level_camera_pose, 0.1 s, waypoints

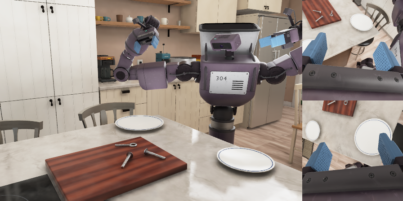R -29 8 1247, -19 70 -69, -84 25 48, 94. L 494 -13 1055, -95 31 1, 1 2 100, 94. Camera 405, 0 22 97, 100 0 0
R493502562481570431416525548094 L623497514405531501501502600094

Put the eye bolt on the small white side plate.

R488504553486574434422534553094 L623497514405531500501502600094
